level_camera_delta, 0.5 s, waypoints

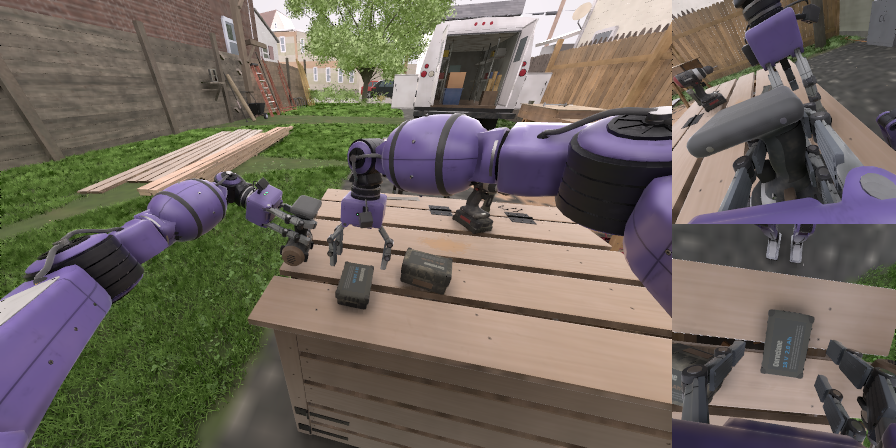R 59 368 428, -3 99 -13, -95 1 30, 106. L -74 325 513, 90 35 -27, -31 8 -95, 37. Camera 1307, 0 52 85, 100 0 0

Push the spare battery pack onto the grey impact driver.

R494499498500494501500 L499497499501500501490
